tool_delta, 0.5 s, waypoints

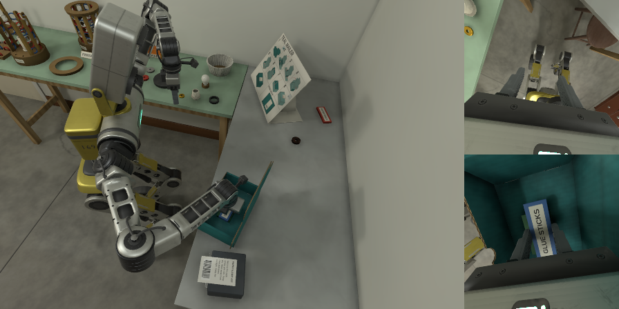R 52 873 426, 12 97 23, 89 0 -45, 38. L -183 667 812, 0 100 0, 14 0 -99, 63. Base. Camera 907, 6 79 61, 100 -7 0

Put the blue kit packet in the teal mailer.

R500500500500500500512 L500500500 B500500500
